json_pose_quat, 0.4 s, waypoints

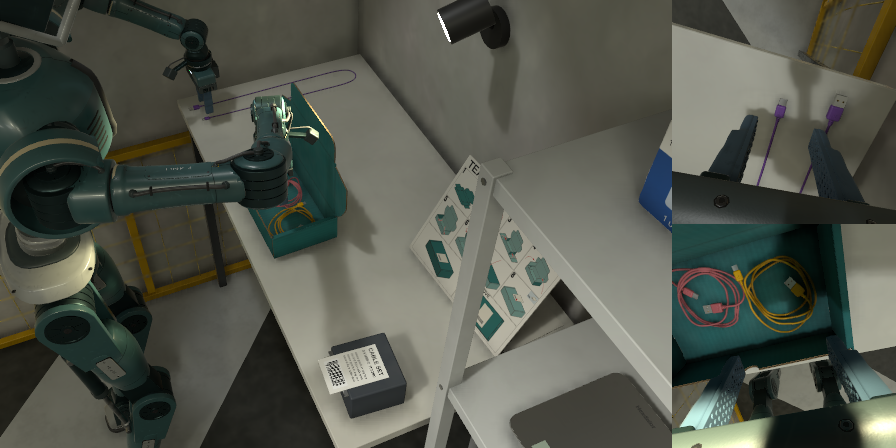R 455 -43 958, 1 0 -100, 1 -100 0, 74. L 420 417 871, 1 1 -100, -5 100 1, 47. Base. Camera 124 -1141 2072, 27 62 -73, 92 -40 0
{"right": {"position": [0.455, -0.043, 0.958], "rotation": [0.001, -1.000, -0.007, -0.003], "gripper": 0.074}, "left": {"position": [0.420, 0.417, 0.871], "rotation": [0.003, -0.024, 1.000, 0.004], "gripper": 0.047}, "base": [0.000, 0.000, 0.000]}

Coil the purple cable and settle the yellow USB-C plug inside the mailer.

{"right": {"position": [0.479, -0.023, 0.924], "rotation": [0.002, -0.998, -0.006, -0.057], "gripper": 0.055}, "left": {"position": [0.420, 0.415, 0.856], "rotation": [0.003, -0.009, 1.000, 0.004], "gripper": 0.026}}
